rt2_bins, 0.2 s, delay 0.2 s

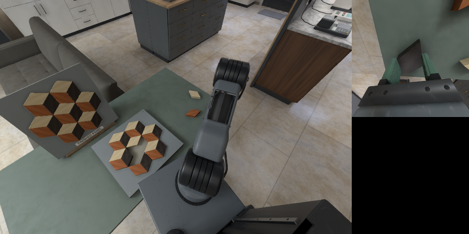R 371 -417 866, 0 0 -100, 86 50 0, 51. Base. Camera 1 128 1600, 48 -31 -82, -54 -84 0

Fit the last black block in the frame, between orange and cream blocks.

0 128 141 147 128 128 137 125 128 128 128
